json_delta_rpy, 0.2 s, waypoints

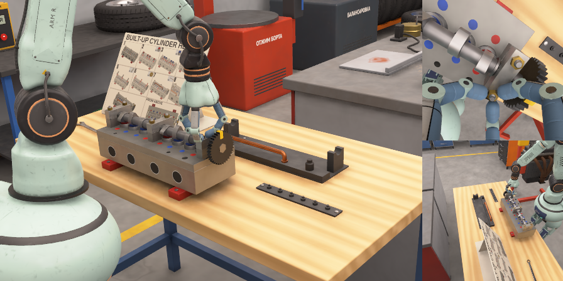R 251 -196 149, 0 0 -100, -20 -98 -1, 16, tips 0 -16 132, 14 8 132, -13 8 132. Base. Camera -793 -885 655, 78 50 -38, 51 -86 -6

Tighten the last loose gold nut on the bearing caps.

{"arm": {"position": {"x": 0.0, "y": 0.0, "z": -0.1}, "rotation": {"roll": 0.0, "pitch": 0.0, "yaw": 2.0}, "grip": 0.12, "thumb": {"thumb_x": 0.0, "thumb_y": -0.8, "thumb_z": 1.0}, "index": {"index_x": 1.2, "index_y": 0.4, "index_z": 0.0}, "middle": {"middle_x": -1.2, "middle_y": 0.5, "middle_z": 0.0}}, "base": {"forward": 0.1, "left": 0.1, "turn_left": 0.0}}
